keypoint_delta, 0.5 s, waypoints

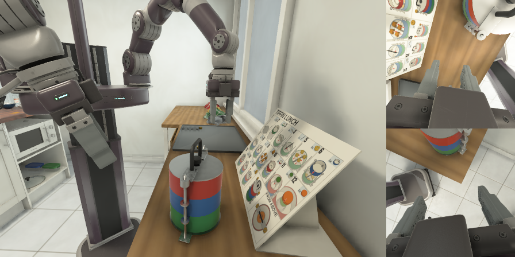R -169 131 294, 30 93 20, 54 0 -84, 94. L 90 137 540, 0 100 -1, -100 0 -6, 40. Base. Camera 1250, 0 30 95, 100 -1 0

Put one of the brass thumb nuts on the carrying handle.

R500500500 L493553694505499478492500525 B500500500
